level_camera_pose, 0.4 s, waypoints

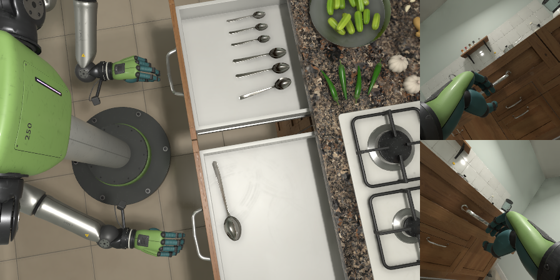R -104 1179 -164, 77 64 -7, 63 -77 -6, 19, tips 15 30 124, 21 64 125, 4 64 125, -12 65 122, -28 67 109. L -193 1176 365, 77 63 1, -63 77 -3, 20, tips 15 -29 124, 24 -64 125, 6 -65 126, -10 -40 66, -22 -39 60. Camera 1196, 0 99 13, 100 0 0
R474795209577564493563423494019t500500500i500500500m500500500r500500500l500500500 L452794341577563501437577497020t500500500i500500500m500500500r500500500l500500500

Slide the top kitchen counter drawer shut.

R474795209577564493563423494020 L457794341579562501438579497020i500499500m500499500r500501499
